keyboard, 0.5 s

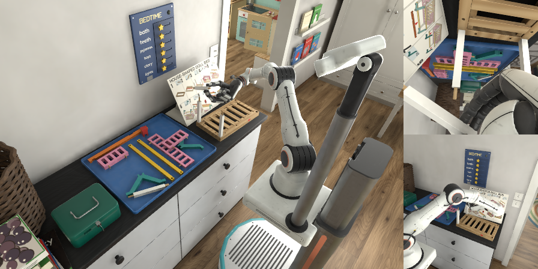R 52 826 1300, -86 -42 -29, -17 77 -61, 12, tips 21 50 176, 34 82 177, 9 83 178, -14 61 80, -31 60 72. Base. Camera 1086, 1 67 75, 100 -2 0

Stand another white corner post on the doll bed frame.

> d86 f9 w102 k27 e15 l4 x12
